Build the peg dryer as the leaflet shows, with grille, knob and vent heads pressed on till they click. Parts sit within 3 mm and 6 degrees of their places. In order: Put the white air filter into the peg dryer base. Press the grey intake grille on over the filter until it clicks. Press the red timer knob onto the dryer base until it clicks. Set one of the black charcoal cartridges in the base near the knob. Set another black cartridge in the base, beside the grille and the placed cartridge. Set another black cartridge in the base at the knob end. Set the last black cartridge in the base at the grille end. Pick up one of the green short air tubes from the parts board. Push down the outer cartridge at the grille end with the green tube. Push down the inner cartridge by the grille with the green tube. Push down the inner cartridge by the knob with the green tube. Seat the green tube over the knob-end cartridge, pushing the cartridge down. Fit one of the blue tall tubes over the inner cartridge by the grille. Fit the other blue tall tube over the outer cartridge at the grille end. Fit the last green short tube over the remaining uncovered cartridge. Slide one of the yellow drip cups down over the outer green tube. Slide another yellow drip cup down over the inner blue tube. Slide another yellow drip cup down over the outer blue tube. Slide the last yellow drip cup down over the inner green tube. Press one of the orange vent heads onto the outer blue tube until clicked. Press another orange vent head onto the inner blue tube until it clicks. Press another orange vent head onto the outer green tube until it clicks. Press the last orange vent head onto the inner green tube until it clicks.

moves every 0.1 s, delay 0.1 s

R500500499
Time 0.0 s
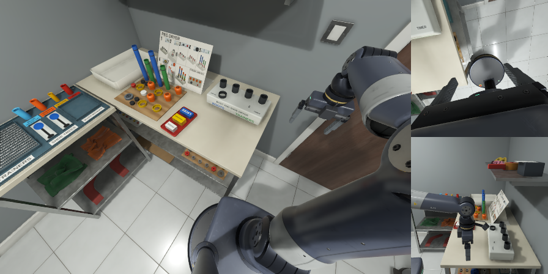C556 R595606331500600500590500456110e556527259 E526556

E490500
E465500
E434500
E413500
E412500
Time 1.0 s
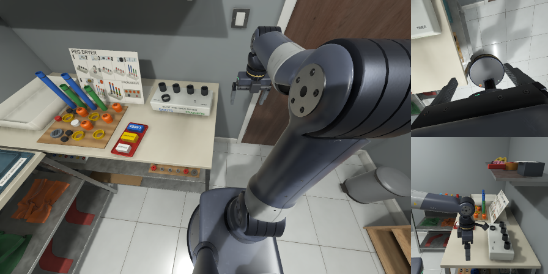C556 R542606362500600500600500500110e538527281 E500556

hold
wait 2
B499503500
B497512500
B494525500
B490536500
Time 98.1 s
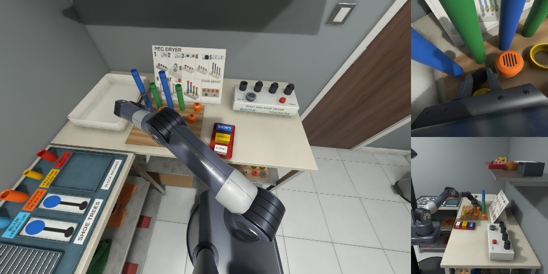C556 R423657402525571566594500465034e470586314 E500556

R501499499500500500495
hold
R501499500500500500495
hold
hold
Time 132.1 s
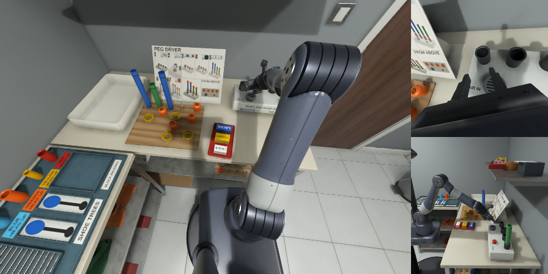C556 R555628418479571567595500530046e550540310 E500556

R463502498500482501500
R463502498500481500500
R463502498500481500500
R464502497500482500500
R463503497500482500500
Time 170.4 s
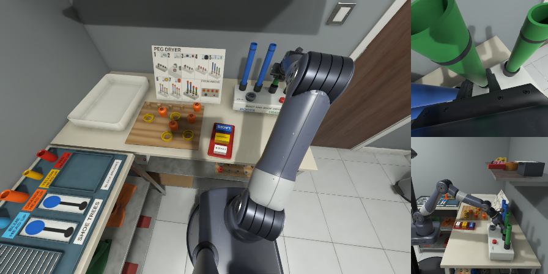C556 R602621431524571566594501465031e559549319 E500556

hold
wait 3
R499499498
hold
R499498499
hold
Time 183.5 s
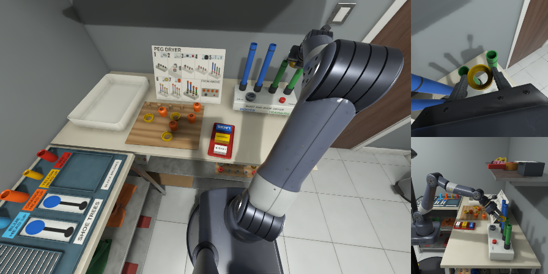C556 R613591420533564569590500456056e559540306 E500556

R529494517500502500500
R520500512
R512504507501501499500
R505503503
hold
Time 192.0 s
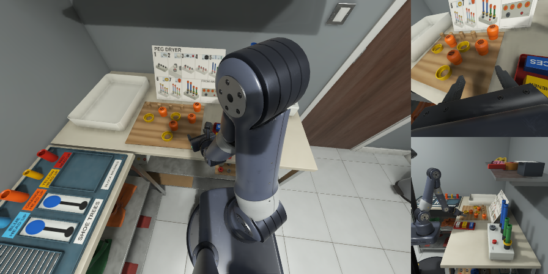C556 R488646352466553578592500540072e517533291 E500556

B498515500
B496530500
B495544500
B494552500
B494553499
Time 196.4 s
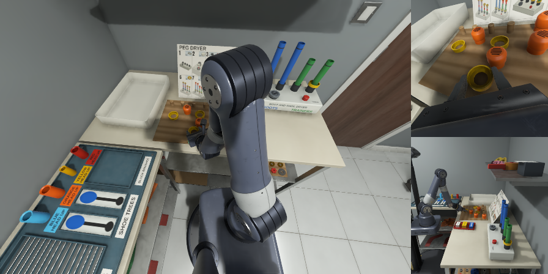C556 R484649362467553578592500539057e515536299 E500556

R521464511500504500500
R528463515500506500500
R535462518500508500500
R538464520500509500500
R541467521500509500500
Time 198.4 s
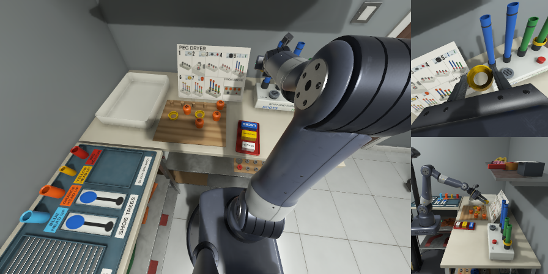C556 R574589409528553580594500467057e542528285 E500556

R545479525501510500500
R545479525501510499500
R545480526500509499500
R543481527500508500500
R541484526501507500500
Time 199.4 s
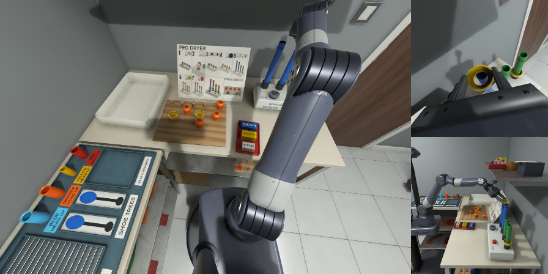C556 R613573435547554570583500445057e556544314 E500556

R505498507
hold
hold
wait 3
R499499498
hold
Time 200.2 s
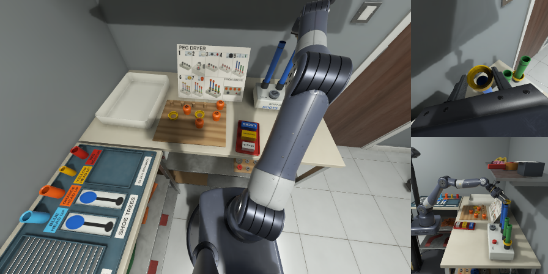C556 R615573438547553571583500445057e558548318 E500556

hold
hold
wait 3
R500504499
R501509498
R501509498
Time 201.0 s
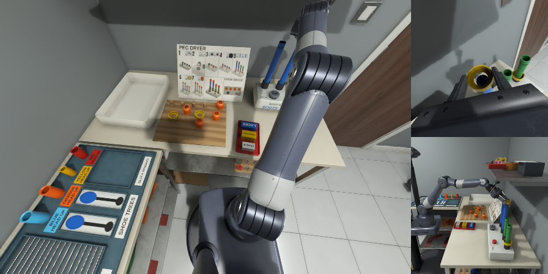C556 R615575438547553571583500445057e558548318 E500556

R500505499
R500505499
R500506499
R500511499
R500517498
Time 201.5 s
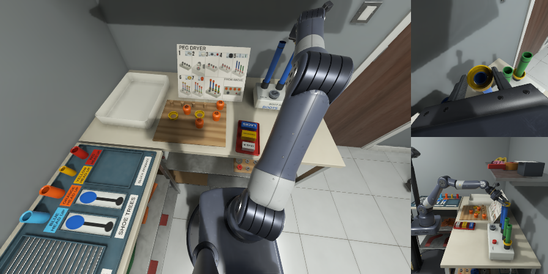C556 R616580438547553571583500445057e558548318 E500556

R500524498
R500530498
R500534499
R500533499
R499533499
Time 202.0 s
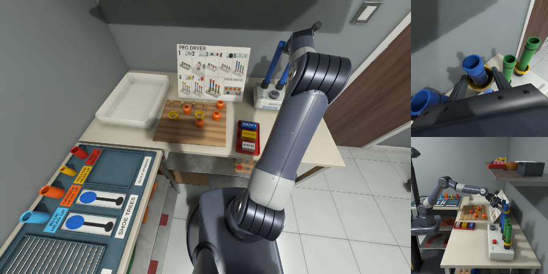C556 R616594438547553571583500445057e559549319 E500556

R499534499
R500534499
R500533499
R500533498
R500533498
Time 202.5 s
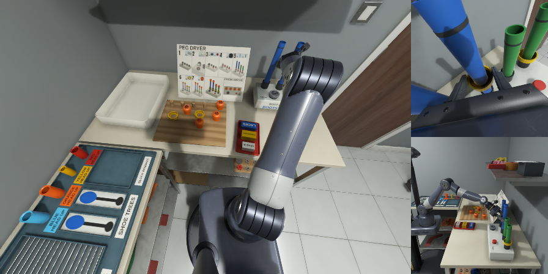C556 R616613438547553571583500445057e560553322 E500556

R500532498
R500527499
R499521499
R499514499
R500507499
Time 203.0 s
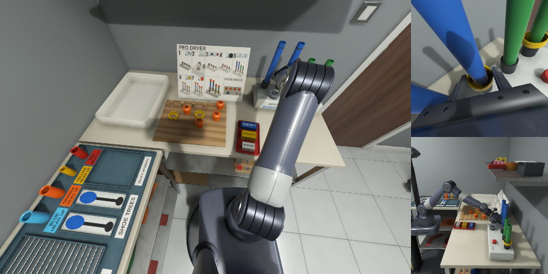C556 R615628438547553571583500445057e562558326 E500556

hold
hold
hold
hold
R500499499500500500515
hold
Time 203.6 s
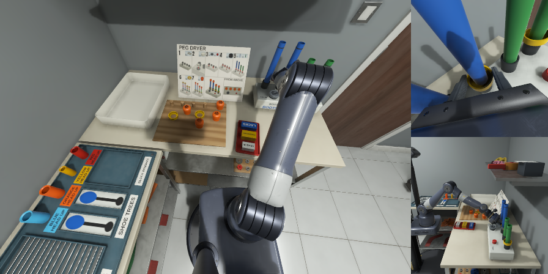C556 R616630438547553571583500445058e562559327 E500556

hold
hold
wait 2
R494494490
R487489481
R478487475501499500500
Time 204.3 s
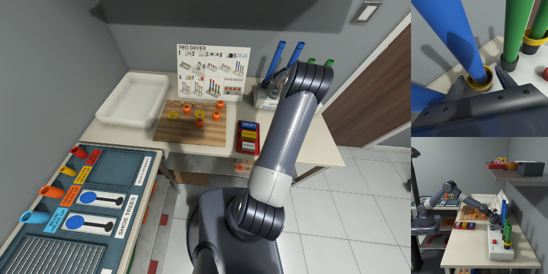C556 R614628435547553571583500445072e560555324 E500556

R472491475500496500500
R468494478500491500500
R467496482500486501500
R467499485500483501500
R468500487500483500500
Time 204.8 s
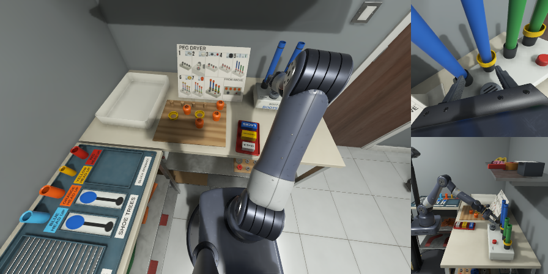C556 R600625425537553576590500456072e556545315 E500556

R466501487500484500500
R463502486500484500500
R457503484500485500500
R451504483499486500500
R447505482499488500500
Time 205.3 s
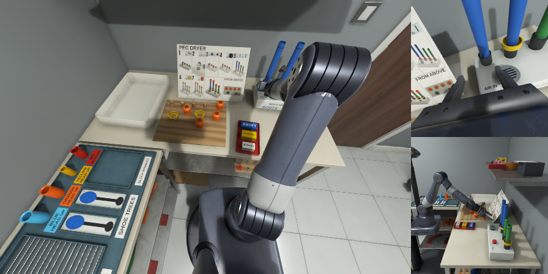C556 R580626418513553584599500485072e552540308 E500556

R446506482500490500500
R446507483500493500500
R446507483500494500500
R446508483499494500500
R447508484499495500500
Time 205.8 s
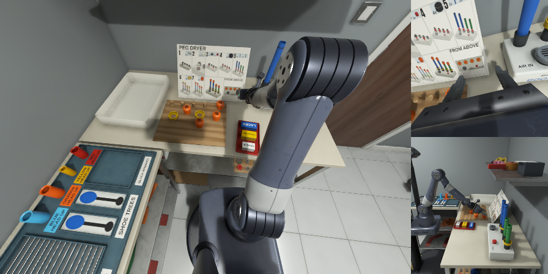C556 R550629409499554584600499502072e543536303 E500556

R446508485500495500500
R447508485500495501500
R447509485499495501500
R446509485499494500500
R446509485499494500500
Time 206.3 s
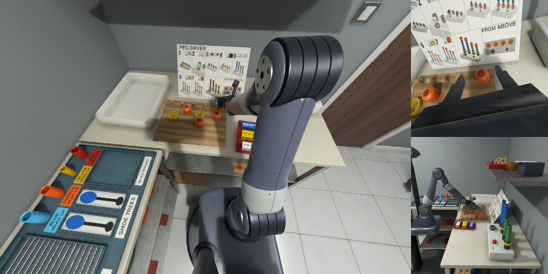C556 R521634401490555583599500511072e533535301 E500556

R447509486500494500500
R447509486500494500500
R446508486500493500500
R447508486500493500500
R447509486499493500500
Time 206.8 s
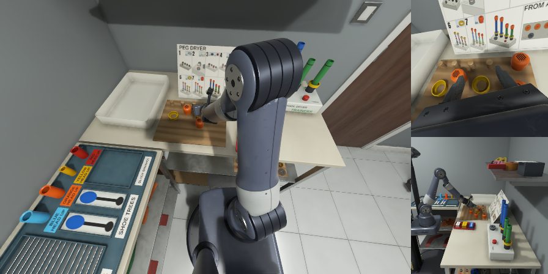C556 R488639392480555581597499524072e518537302 E500556

R448509487499493501500
R449509487500493501500
R456508488500493500500
R464505491500494500500
R474504493500496500500
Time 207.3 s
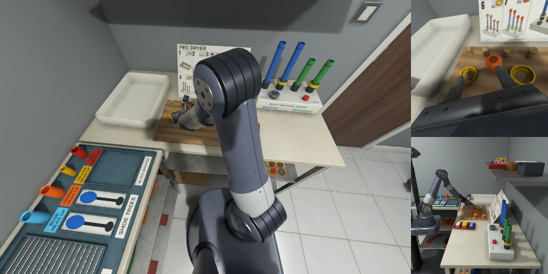C556 R464644386471556578594499535072e507541303 E500556

R482502495500497500500
R492501497
R498499499500499501500
hold
R501499500
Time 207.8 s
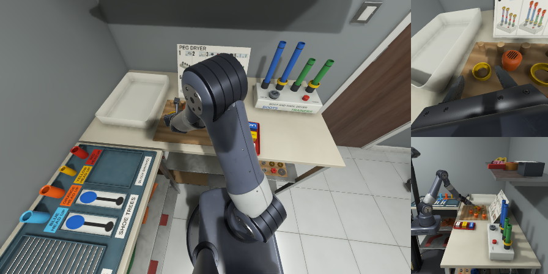C556 R455646384468556576592500539072e503543303 E500556

hold
hold
hold
hold
hold
hold
R502499500
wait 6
R499507506
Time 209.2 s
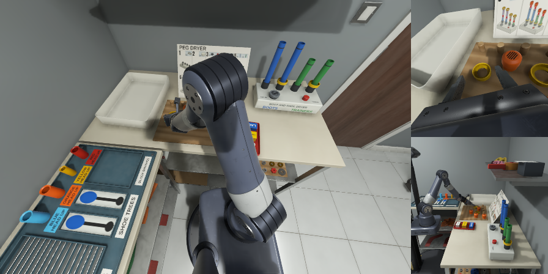C556 R455646385467556576592500539072e503543303 E500556

R497516513
R495521517
R495520516
R496516513
R497511509
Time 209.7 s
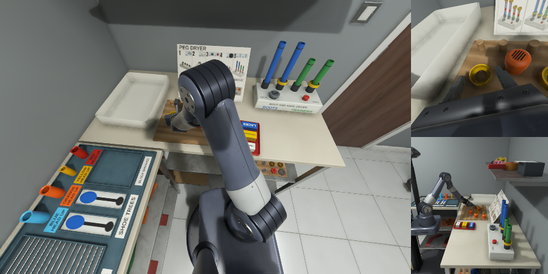C556 R453655392467556576592500539072e499552312 E500556

R499505504
R500501501
hold
hold
R501499499500500500495
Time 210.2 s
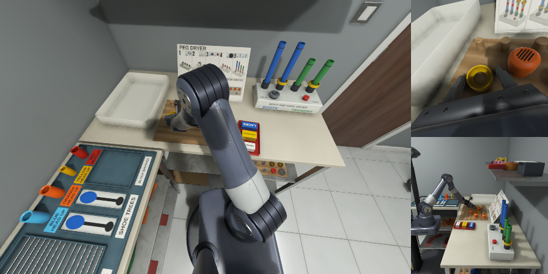C556 R452657394467556576592500539072e498553313 E500556

hold
R501499499500500500495
hold
R501499499500500500495
hold
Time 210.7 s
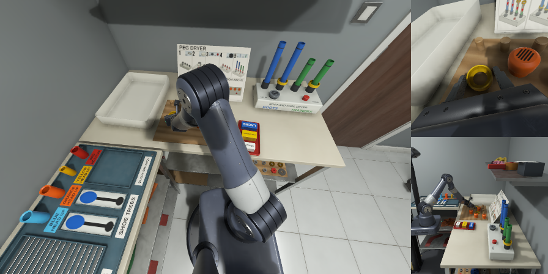C556 R452657394467556576592500539059e498553313 E500556

R501499499500500500495
hold
R501499500500500500495
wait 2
R501499499
hold
R501497499
R501488500
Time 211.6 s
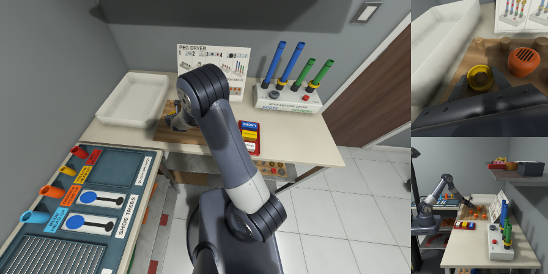C556 R452657394468556576592500539057e498553313 E500556

R503477500
R510469502
R518465505
R526464508
R532463509500501500500
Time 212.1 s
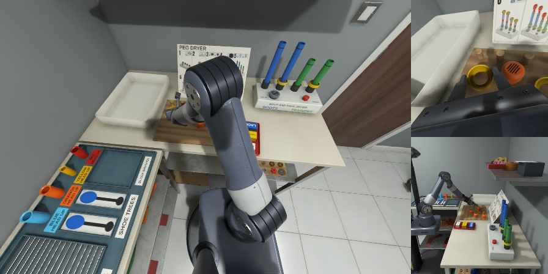C556 R457643396467556576592500540057e507543307 E500556

R537465510500501501500
R540465512
R542467513500502500500
R543469513500504500500
R545470513500505500500
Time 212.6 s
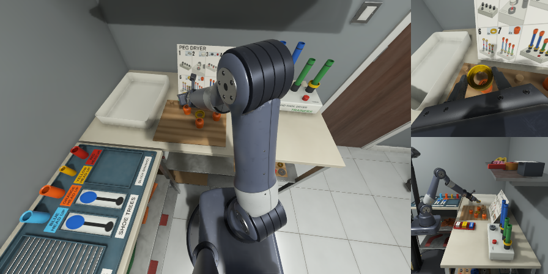C556 R475626401468556577593500538057e519536300 E500556

R546471513500505500500
R546472514500506500500
R547472514500507500500
R548473514501509500500
R549474514501511499500
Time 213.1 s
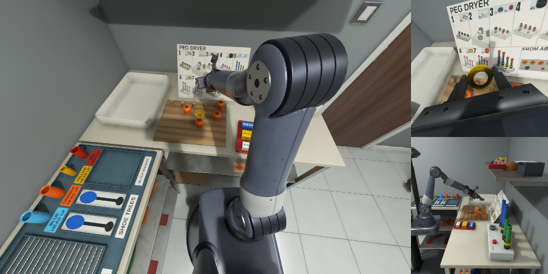C556 R502609410478556580596500526057e531531293 E500556

R548475514500512499500
R550475514500513500500
R550476514500513500500
R550477514500513500500
R550478514500513500500
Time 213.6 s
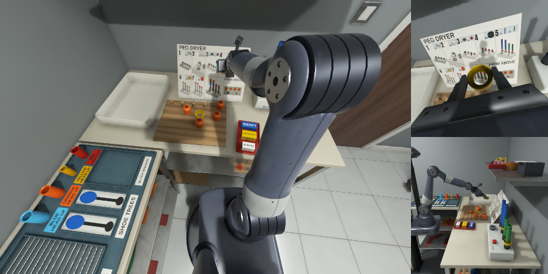C556 R528595417497556583600500504057e536530292 E500556

R551478514501514500500
R551479514501514500500
R550480513500513499500
R550482513500512499500
R550482514500512500500
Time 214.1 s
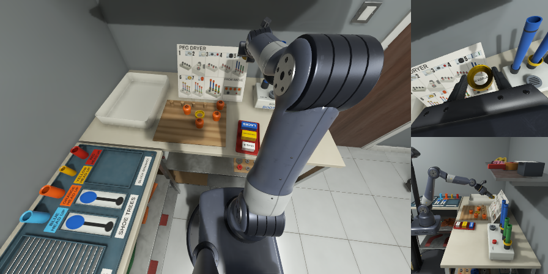C556 R556584425518556581598500479057e540533297 E500556

R551482515500512500500
R549483515501511500500
R544485515501509500500
R540487514500508500500
R533489514500507499500
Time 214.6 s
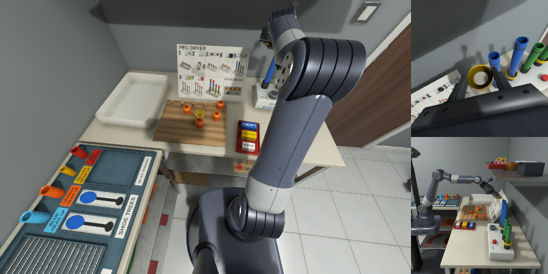C556 R580576433532556576592500461057e546537306 E500556

R527491514501505499500
R519495513
R512498511
R506499505500500500500
hold
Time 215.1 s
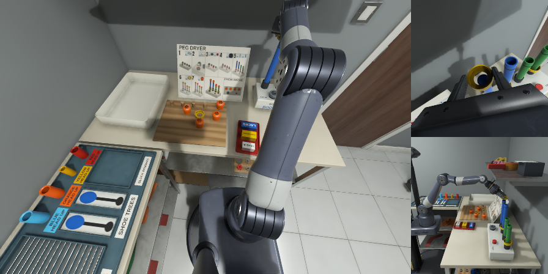C556 R593573441538556574589500455057e551545316 E500556

hold
hold
R500499499
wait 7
R499499498
hold
hold
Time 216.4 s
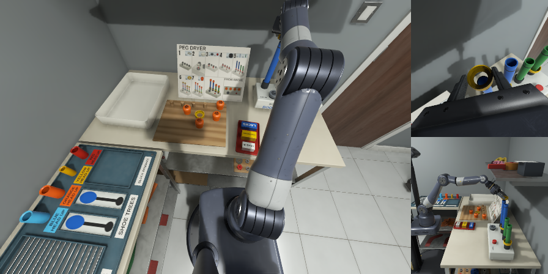C556 R593573441538556574589500455057e551545316 E500556

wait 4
R501503497
R501508495
R501508496
R500506498
R500506499
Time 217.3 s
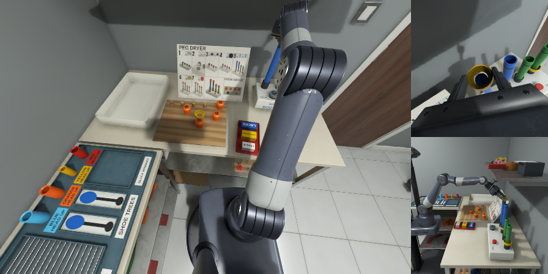C556 R593576440538556574589500455057e551544315 E500556

R500507499
R500511499
R500517499
R500525499
R500530499
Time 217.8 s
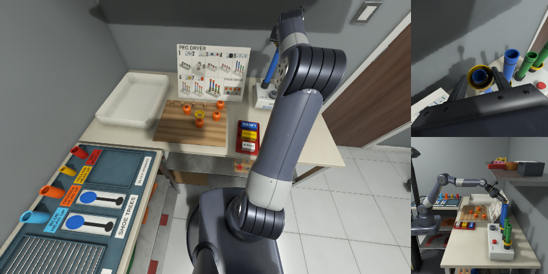C556 R593582440538556574589500454057e551544315 E500556

R500533499
R500533498
R500533498
R500534499
R500534499
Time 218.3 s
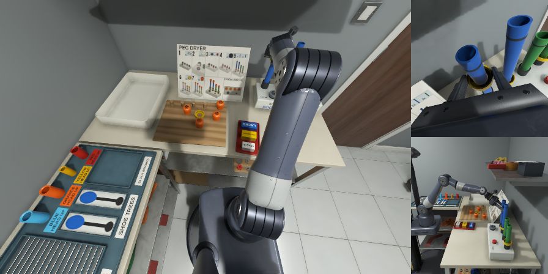C556 R593602440538556574589500455057e552547319 E500556

R500533499
R500532499
R500533499
R500532499
R500527499
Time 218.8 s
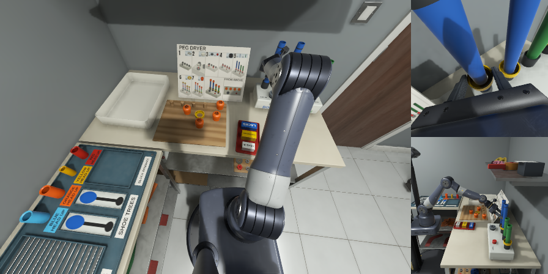C556 R593619440538556574589500454057e553551323 E500556

R500521498
R500514498
R500507498
R500502498
hold
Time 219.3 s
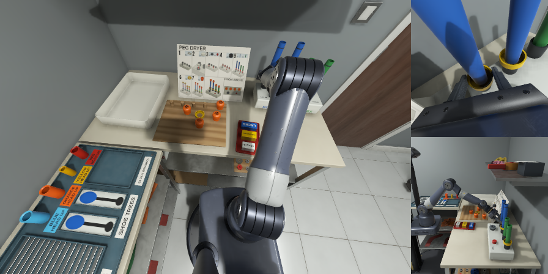C556 R593629440538556574589500455057e553555326 E500556

hold
R500499498500500500515
hold
hold
R500499499
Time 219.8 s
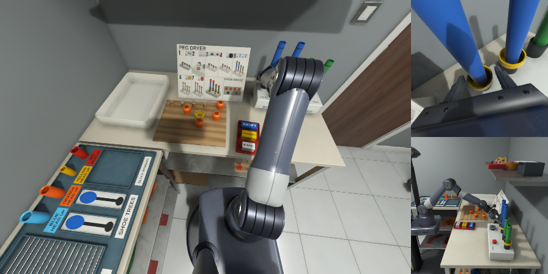C556 R593629440538556574589500455072e553555326 E500556

hold
hold
R496494490
R490490481
R480492477500499500500
R474497478499497501500
